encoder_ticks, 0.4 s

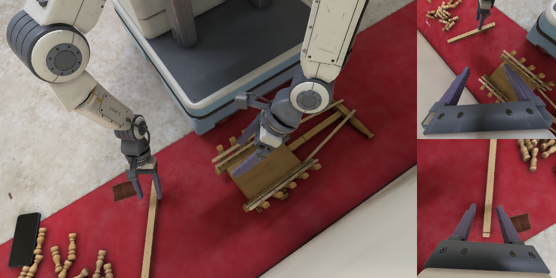R joints 76 114 77 147 38 -13, 443 -506 86, 42 -27 -87, -54 -84 0, 48. L joints -45 82 79 82 27 14, 559 -255 289, -16 -47 -87, -75 63 -21, 80. Torso joints 353. Camera 758 -392 875, -42 15 -89, 52 85 -10
2915,3344,2930,3722,2485,1906,48,1531,2984,2951,2987,2354,2210,80,353

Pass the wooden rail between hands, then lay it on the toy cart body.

2900,3416,2788,3681,2430,1975,48,1531,2985,2951,2987,2354,2211,80,354
